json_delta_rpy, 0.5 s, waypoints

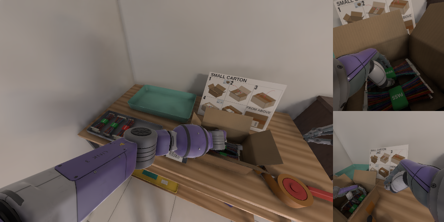R 476 -487 215, 14 74 -66, 99 -7 14, 0, tips 15 42 124, 22 51 126, 4 50 125, -12 51 122. L 518 -243 28, -3 -36 -93, -98 20 -5, 35, tips 14 -23 124, 23 -72 125, 6 -72 125, -10 -43 56. Base. Head 9 43. Camera 154 13 577, 73 11 -68, 15 -99 0

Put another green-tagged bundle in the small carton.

{"right": {"position": {"x": 0.0, "y": 0.1, "z": 0.1}, "rotation": {"roll": 0.0, "pitch": -0.1, "yaw": 0.0}, "thumb": {"thumb_x": 0.0, "thumb_y": 1.9, "thumb_z": -0.6}, "index": {"index_x": -0.6, "index_y": -3.0, "index_z": -0.9}, "middle": {"middle_x": 0.1, "middle_y": -0.8, "middle_z": -0.6}, "ring": {"ring_x": 0.0, "ring_y": 0.2, "ring_z": 0.0}}, "left": {"position": {"x": -0.1, "y": 0.5, "z": 0.1}, "rotation": {"roll": 0.1, "pitch": 0.0, "yaw": 0.1}, "grip": 0.41, "thumb": {"thumb_x": 0.4, "thumb_y": 2.8, "thumb_z": -0.2}, "index": {"index_x": 0.1, "index_y": -1.7, "index_z": 0.0}, "middle": {"middle_x": 0.1, "middle_y": -1.6, "middle_z": 0.1}, "ring": {"ring_x": 0.0, "ring_y": 0.0, "ring_z": -0.1}}, "base": {"forward": -0.1, "left": -0.1, "turn_left": 0.0}}
